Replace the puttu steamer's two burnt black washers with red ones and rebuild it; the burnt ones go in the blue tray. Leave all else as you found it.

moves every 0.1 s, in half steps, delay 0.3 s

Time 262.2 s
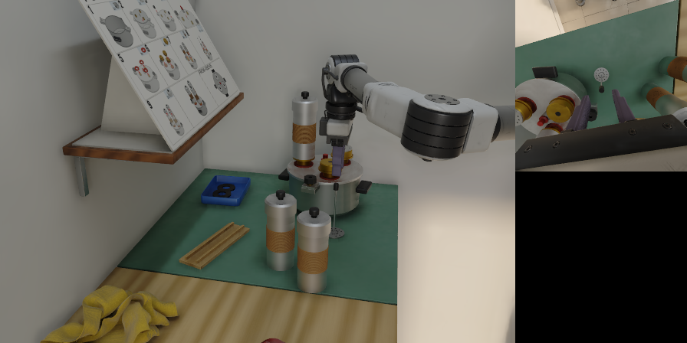C523 R545619531500600500475500403040e568564445

R500538500
R500550500
R501548502
R501538502
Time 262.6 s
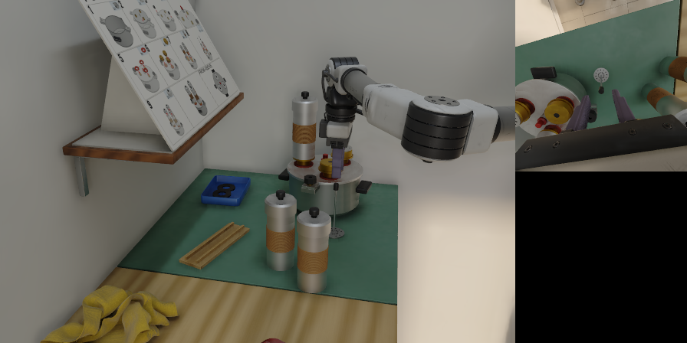C523 R545624531500600499475499403040e567565445

R500526500
R500512500
hold
R500500500
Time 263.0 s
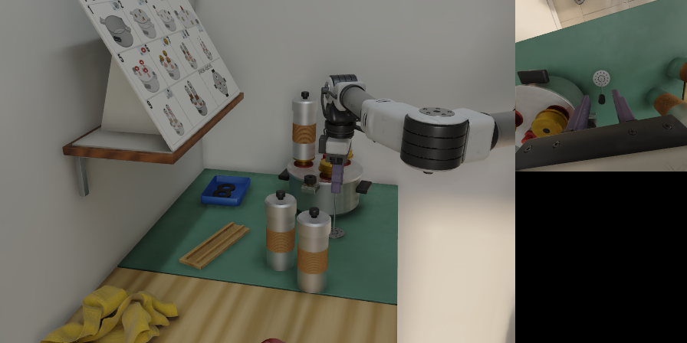C523 R545631532500600499475499403040e567569445

R500500500500500500460
hold
hold
hold
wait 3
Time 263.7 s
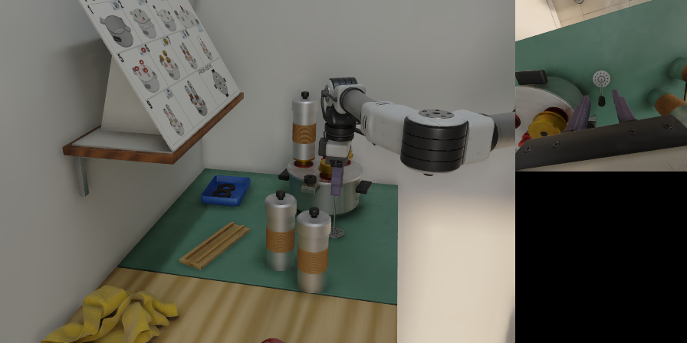C523 R545631532500600499475499403036e567569445

hold
hold
R500492500
R500484500
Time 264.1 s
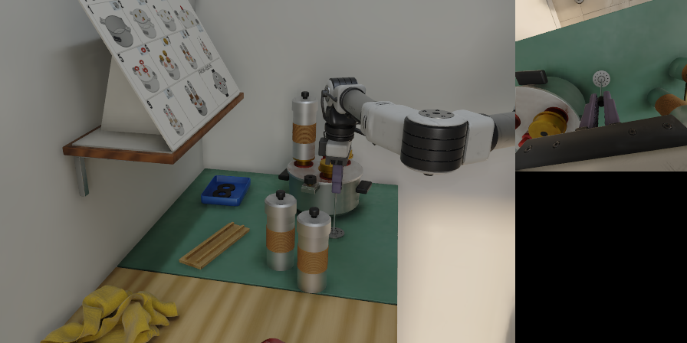C523 R545631532500600499475499403011e567569445

R500480500
R500482500
R500488500
hold
hold
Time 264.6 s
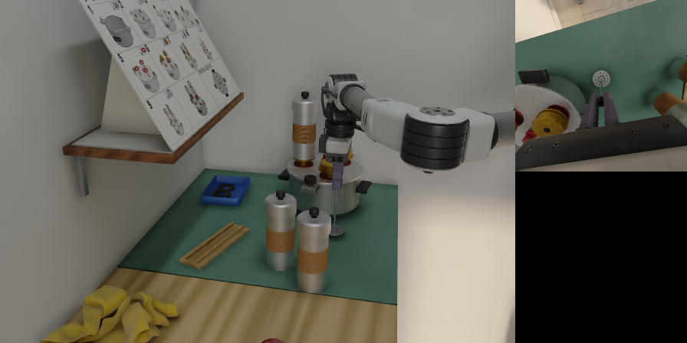C523 R545628532500600499475499403011e567568445

hold
R500470500
R500436500
R500402500
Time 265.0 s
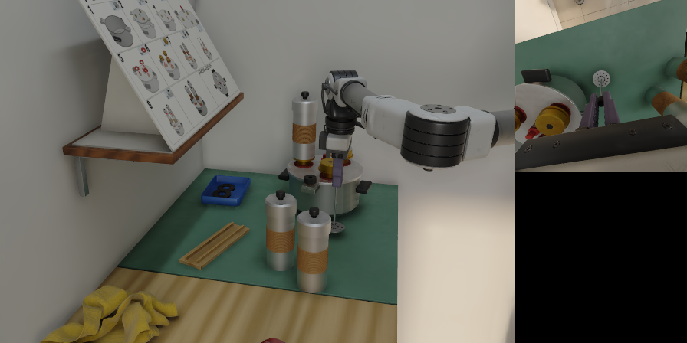C523 R545627532500600499475499403011e567567445

R500386500
R501376502
R501378511
R503394543
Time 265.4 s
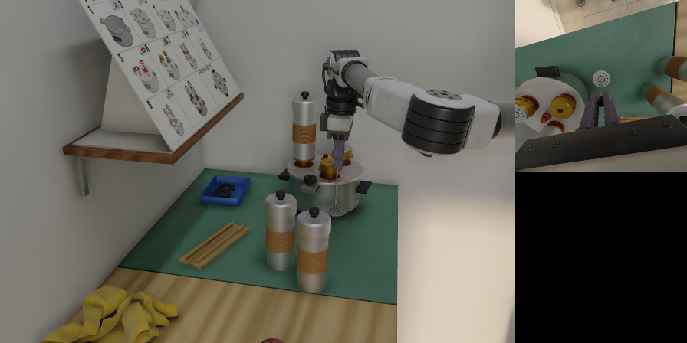C523 R545610532500600500475500403011e568558445

R501418577
R501454604
R498484612
R499510591
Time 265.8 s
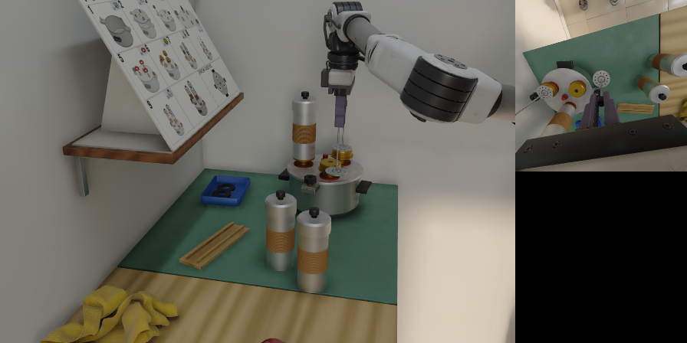C523 R545588539500600499475499403011e567547454

R500522560
R499518527
R500508509
hold
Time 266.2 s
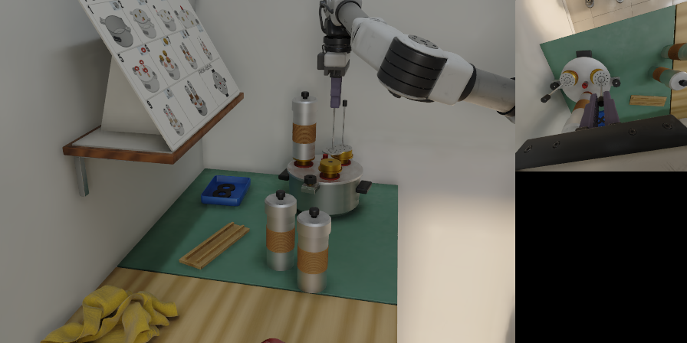C523 R545588558500600499475499403011e562546472

R500500500
hold
R497508499
R498522496
R498530496
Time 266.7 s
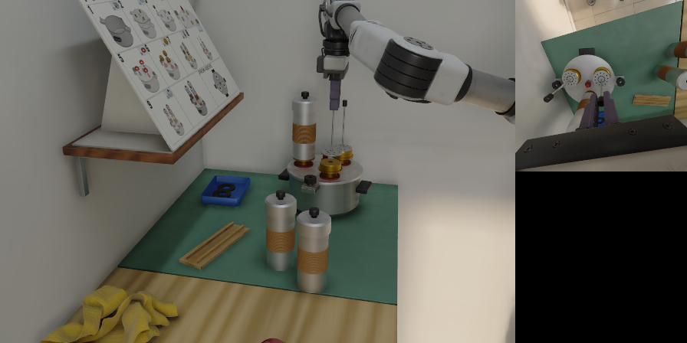C523 R544589559500600499475499403011e562546472

R498526496
R499516498
R500506500
hold
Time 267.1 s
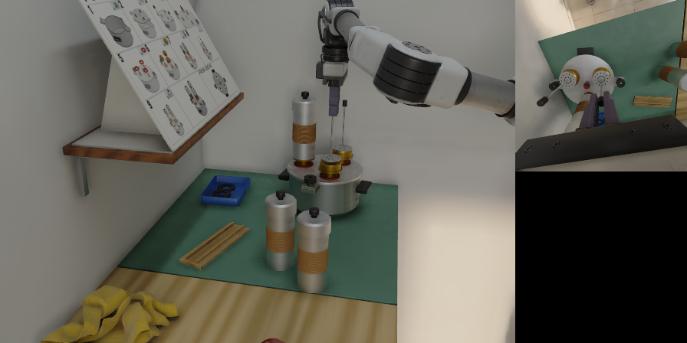C523 R544594558500600499475499403011e562548472

hold
R500500500500500500526
hold
hold
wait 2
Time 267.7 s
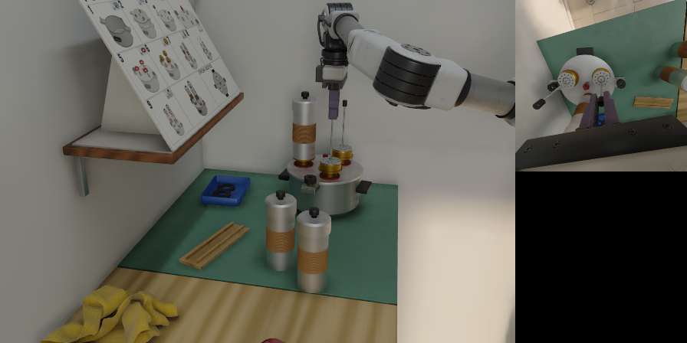C523 R544595558500600499475499403011e562549471

hold
hold
hold
R500484500
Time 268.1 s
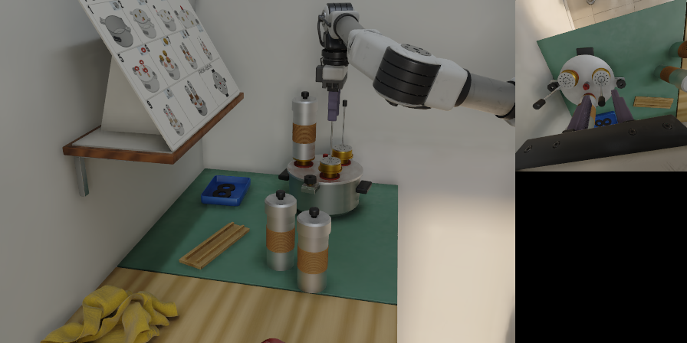C523 R544595558500600499475499403037e561549471

R501454497
R498438472502500508500
R492444431504498518500
R486464391506498526540
R486482372508498531540
R487494365507498534540
